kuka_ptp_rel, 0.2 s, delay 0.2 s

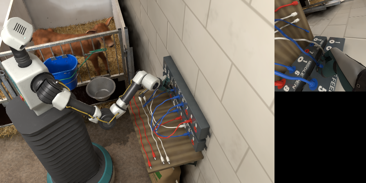R joints 33 29 93 35 -77 -74, 608 -416 211, 52 -48 -71, 53 83 -18, 2, tips 16 36 124, 16 60 124, 7 46 62, -11 43 55, -22 42 51. Torso joints 427. Base. Camera -161 -1123 1350, 40 54 -74, 76 -64 -5

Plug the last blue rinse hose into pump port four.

PTP_REL {A1 0.74, A2 -0.13, A3 -1.07, A4 -0.01, A5 0.15, A6 -0.55}
GRIP(0.0)
SET_thumb({thumb_x 1.1, thumb_y 5.9, thumb_z -3.6})
SET_index({index_x 1.4, index_y -5.6, index_z -4.0})
